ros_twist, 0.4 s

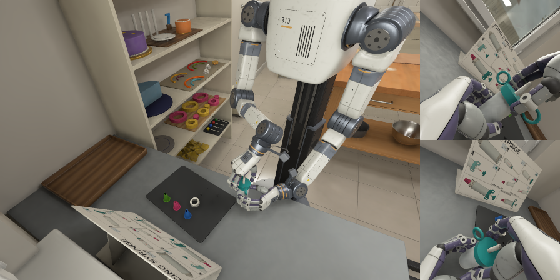R 437 64 137, 2 -1 -100, 98 -21 2, 63, tips 15 7 124, 24 85 125, 6 85 126, -10 40 60, -21 39 55. L 438 64 80, 47 -88 0, -88 -47 -3, 36, tips 15 -20 124, 22 -71 125, 5 -71 125, -12 -72 121, -27 -68 109. Camera 840 399 787, -47 -61 -64, -76 65 -6

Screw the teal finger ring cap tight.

right_twist: {linear: {x: 0.000, y: 0.000, z: 0.020}, angular: {x: 0.00, y: 0.00, z: 0.00}}
right_gripper: {position: 0.061}
right_thumb: {thumb_x: 0.000, thumb_y: 0.002, thumb_z: 0.000}
right_index: {index_x: 0.000, index_y: 0.000, index_z: 0.000}
right_middle: {middle_x: 0.000, middle_y: 0.000, middle_z: 0.000}
right_ring: {ring_x: 0.000, ring_y: 0.002, ring_z: 0.008}
right_little: {little_x: -0.001, little_y: 0.000, little_z: 0.003}
left_twist: {linear: {x: 0.000, y: 0.000, z: 0.000}, angular: {x: 0.00, y: 0.00, z: 0.00}}
left_gripper: {position: 0.022}
left_thumb: {thumb_x: 0.000, thumb_y: 0.000, thumb_z: 0.000}
left_index: {index_x: 0.000, index_y: 0.000, index_z: 0.000}
left_middle: {middle_x: 0.000, middle_y: 0.000, middle_z: 0.000}
left_ring: {ring_x: 0.000, ring_y: 0.000, ring_z: 0.000}
left_little: {little_x: 0.000, little_y: 0.000, little_z: 0.000}
